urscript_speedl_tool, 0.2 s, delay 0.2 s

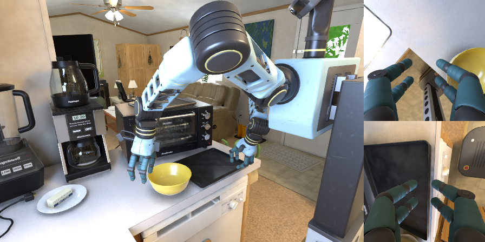R 256 467 853, -24 91 33, 55 41 -73, 23, tips 19 -20 131, 19 20 131, -19 20 131, -19 -20 131. L -135 352 581, -16 99 3, 19 0 98, 40, tips 18 28 131, 19 -28 131, -19 -28 131, -19 28 131. Camera 1434, 0 29 96, 100 2 0

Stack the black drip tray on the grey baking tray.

speedl(in_tool([0.002, 0.020, 0.058, 0.00, 0.00, 0.00]), a=5) # right
rq_move(206) # right
set_thumb([0.000, 0.000, 0.000]) # right
set_index([0.000, 0.005, 0.000]) # right
set_middle([0.000, 0.005, 0.000]) # right
set_ring([0.000, -0.005, 0.000]) # right
speedl(in_tool([0.000, 0.000, 0.000, 0.00, 0.00, 0.00]), a=5) # left
rq_move(164) # left
set_thumb([0.000, 0.000, 0.000]) # left
set_index([0.000, 0.000, 0.000]) # left
set_middle([0.000, 0.000, 0.000]) # left
set_ring([0.000, 0.000, 0.000]) # left
